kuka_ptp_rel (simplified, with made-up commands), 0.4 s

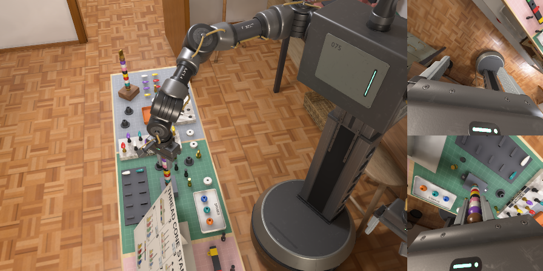R joints 94 18 -124 56 -64 20 -65, 654 -279 164, 0 0 -100, 30 -95 0, 25. L joints -39 135 41 107 -72 30 142, 484 402 402, 0 0 -100, 0 -100 0, 110. Torso joints 837. Camera 1032 405 1160, -42 -52 -74, -78 63 0

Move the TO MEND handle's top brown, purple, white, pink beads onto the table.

R: PTP_REL {A1 2.64, A2 0.82, A3 0.69, A4 2.21, A5 -2.01, A6 0.44, A7 0.41}
R: GRIP(0.0)
L: PTP_REL {A1 0.08, A2 -0.09, A3 -0.01, A4 0.12, A5 -0.02, A6 -0.04, A7 0.03}
